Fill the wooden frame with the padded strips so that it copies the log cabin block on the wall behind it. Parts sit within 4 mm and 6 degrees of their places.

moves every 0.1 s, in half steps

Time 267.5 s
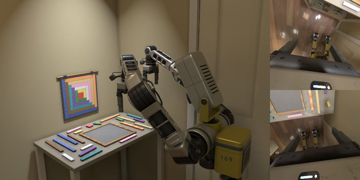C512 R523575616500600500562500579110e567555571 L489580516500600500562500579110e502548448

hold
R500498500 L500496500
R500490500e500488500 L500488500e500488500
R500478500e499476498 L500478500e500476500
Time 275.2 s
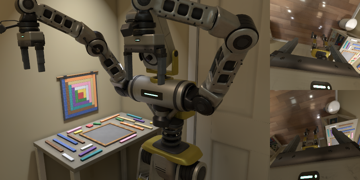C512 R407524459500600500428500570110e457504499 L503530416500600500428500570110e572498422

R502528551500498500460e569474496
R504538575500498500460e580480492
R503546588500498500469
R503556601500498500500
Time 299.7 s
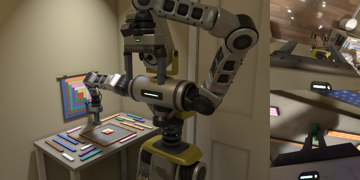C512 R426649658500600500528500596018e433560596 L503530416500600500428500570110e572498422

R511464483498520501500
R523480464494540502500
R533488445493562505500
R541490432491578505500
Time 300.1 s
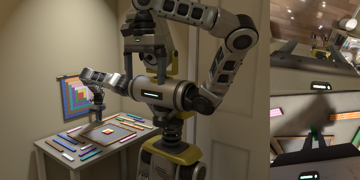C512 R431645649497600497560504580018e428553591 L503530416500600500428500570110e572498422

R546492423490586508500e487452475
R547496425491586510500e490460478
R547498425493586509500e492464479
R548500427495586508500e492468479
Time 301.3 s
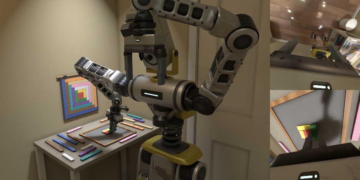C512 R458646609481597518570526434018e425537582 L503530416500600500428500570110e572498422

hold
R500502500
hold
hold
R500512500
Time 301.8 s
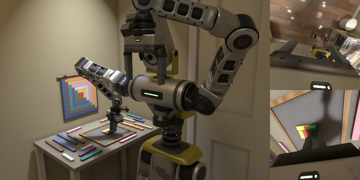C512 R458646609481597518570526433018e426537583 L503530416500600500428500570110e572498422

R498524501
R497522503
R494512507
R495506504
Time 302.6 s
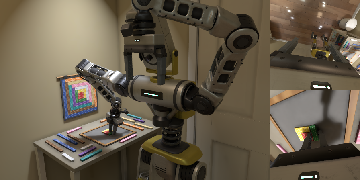C512 R457650610481597518570526433024e426540585 L503530416500600500428500570110e572498422

hold
hold
R500480500
R501464504500496500503
R505468524499482496500
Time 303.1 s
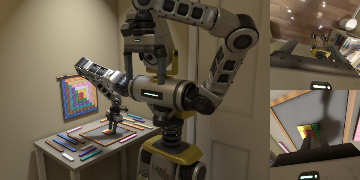C512 R457647610481597517571526434027e426538583 L503530416500600500428500570110e572498422

R508482550495464493500
R514492578493446488500
R521496597492432484500
R524500606493426481500
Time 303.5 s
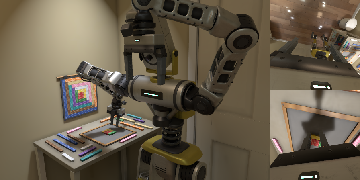C512 R460644626484599506592517464027e426543586 L503530416500600500428500570110e572498422

R522502607496424482500
R521504609500424483500
R522504611504424482500
R523506613506424481500
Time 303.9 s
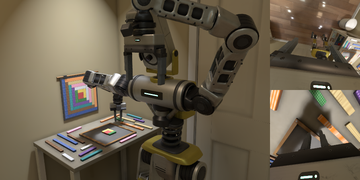C512 R465645649497600499598503520027e432557595 L503530416500600500428500570110e572498421

R520508612506426483500
R517514598508436488500
R513516581510448492500
R506510551507468495500
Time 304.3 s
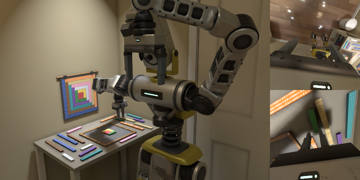C512 R470647672508600506575490566027e443569603 L503530416500600500428500570110e572498421

R500504523504488499500
hold
R496502501503500501500
hold
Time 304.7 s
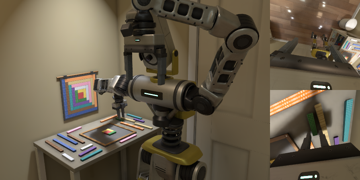C512 R469648673508599507573489568027e445570604 L503530416500600500428500570110e572498421

hold
R499514498500504500500
R497526499
R498524501500504500500
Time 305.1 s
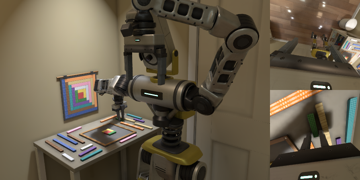C512 R469651673508599507574490566027e445571604 L503530416500600500428500570110e572498422

R500514500500502500500
hold
R500502500
R500500500500500500472
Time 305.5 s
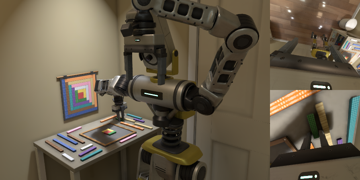C512 R469652673508599507575490566027e446572604 L503530416500600500428500570110e572498422

R500500500
hold
hold
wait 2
R500478500
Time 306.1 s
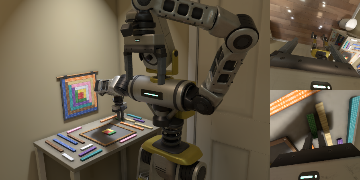C512 R469652673508599507575490566018e446572604 L503530416500600500428500570110e572498422

R499460496
R492464473502498499500
R482478445505498496500
R472486412505498492500
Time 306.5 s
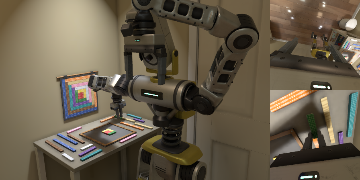C512 R466645665509599510574486566018e438564600 L503530416500600500428500570110e572498422

R467490387507496491500
R464494375507496491500
R464496375505496490500
R463498377505496490500
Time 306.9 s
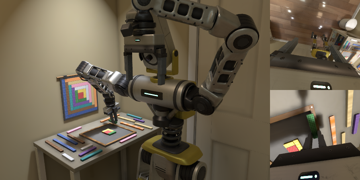C512 R459644638516598516571478567018e426543586 L503530416500600500428500570110e572498422

R461500378507496491500
R462502375507496491500
R464504379507496491500
R469508394506496493500
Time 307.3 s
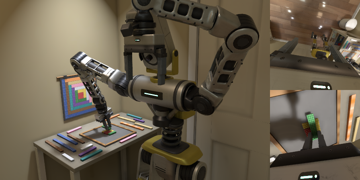C512 R451644612521595522567469568018e423529572 L503530416500600500428500570110e572498422

R476510417504496494500
R486510450503498497500
R494506479
R497502492e497502492
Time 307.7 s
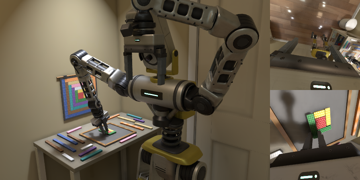C512 R448646603523594525565466568018e424526570 L503530416500600500428500570110e572498422

Re493506486
hold
hold
R503514501e512504532
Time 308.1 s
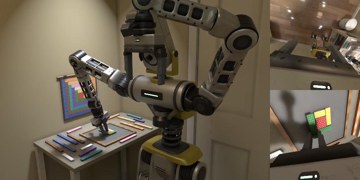C512 R448646602523594524565467568018e423526568 L503530416500600500428500570110e572498422

R504526500e523508557
R503524503e520510548
R504514505e510508526
R503506503e505504513
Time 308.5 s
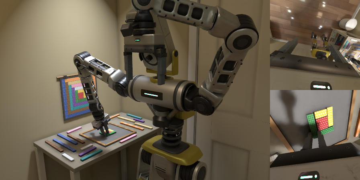C512 R449650603523594524565467568018e426528577 L503529416500600500428500570110e572498422

R503502501500500500510e501502504
R501500502500500500506e499502498
Re499500498
hold
hold
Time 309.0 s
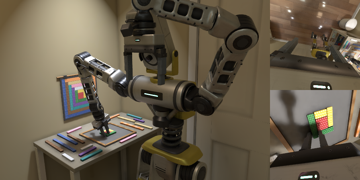C512 R449651603523594524565467568024e426528577 L503530416500600500428500570110e572498422

hold
hold
R500480500
R500464500500502500505
R494470489498510501500
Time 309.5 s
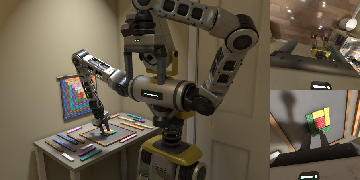C512 R449646603523594524566467567029e425526572 L504530416500600500428500570110e572498422

R489486481496520501500
R487494477497526503500
R480496463496540506500
R469496445495560508500
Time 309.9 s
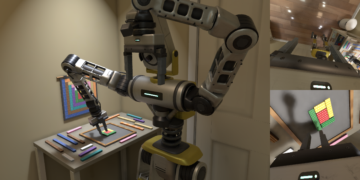C512 R445644596525596515582471549029e416531553 L504529416500600500428500570110e572498422

R461498434495574510500
R457502430495578510500
R456504433498576511500e500498466
R457504435500576513500
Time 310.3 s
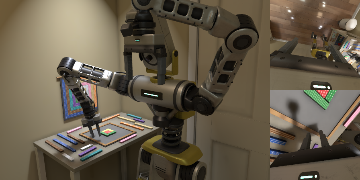C512 R436645581521598500598479497029e414533540 L503529416500600500428500570110e572498422

R454504434502578512500
R455508436502578512500
R460512444504568511500
R468514454503556509500
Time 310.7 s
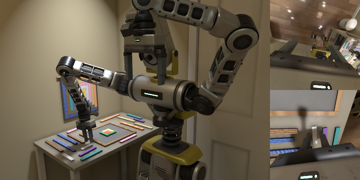C512 R427646569512599494586487451029e416531534 L503530416500600500428500570110e572498422

R478512470502538506500
R488506485501518502500
hold
hold
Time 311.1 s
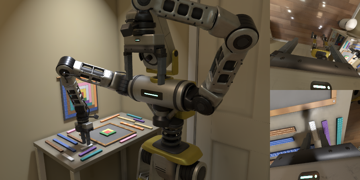C512 R424648565508599493576489436029e416531532 L503530416500600500428500570110e572498422

R497514499500504500500e497506514
R495526498500508500500
R496524500500506500500
R498514501
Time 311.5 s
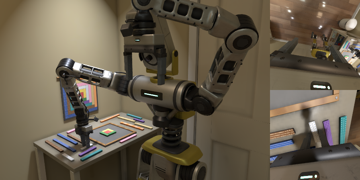C512 R424652565508599493573489433029e415534534 L503530416500600500428500570110e572498422

hold
hold
R501500502500500500470
hold
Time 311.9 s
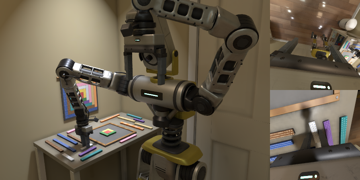C512 R424652565508599493574489433028e414534535 L503530416500600500428500570110e572498422

hold
hold
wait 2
R500478500
R501460504
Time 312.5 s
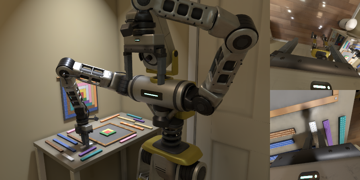C512 R424649565508599493574489433018e415533534 L503530416500600500428500570110e572498422

R508464527497500499500
R516478556496500495500
R524488589493502492500
R531492614490502489500
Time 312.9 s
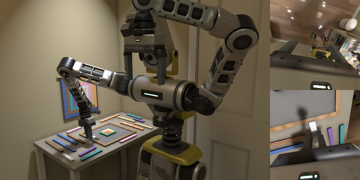C512 R428645580512599489572484433018e415533539 L503530416500600500428500570110e572498422

R533494624490502489500e490544595
R534496626492500490500e499548601
R536500625492500490500e506552598
R534502622492502490500e516556601
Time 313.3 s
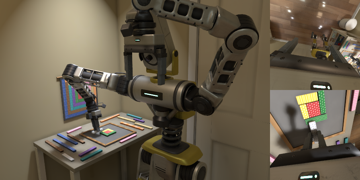C512 R435644607520596481570473434018e414543560 L503530416500600500428500570110e572498422

R529506607492502490500e523550592
R523510585493500494500e527540579
R512510551497500497500
R504506522
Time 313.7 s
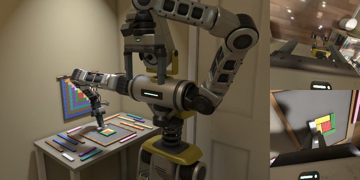C512 R439646622524594477568467435018e419552577 L503529416500600500428500570110e572497422

R500502506
hold
hold
hold
R499512498
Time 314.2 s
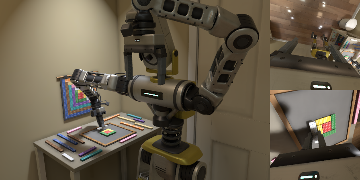C512 R440646623524594477568467435018e419552577 L503530416500600500428500570110e572497422

R500524496
R502522495
R504514494
hold
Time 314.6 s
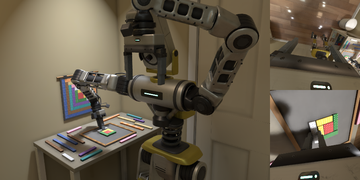C512 R440650622524594477568467435018e420553579 L503530416500600500428500570110e572497422

R503502497500500500510
R502502499500500500506
hold
hold
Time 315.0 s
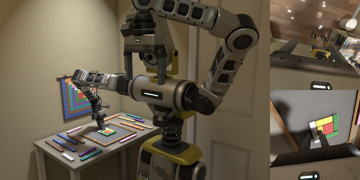C512 R440651622524594477568467435028e420553579 L503530416500600500428500570110e572497422

hold
hold
hold
hold
hold
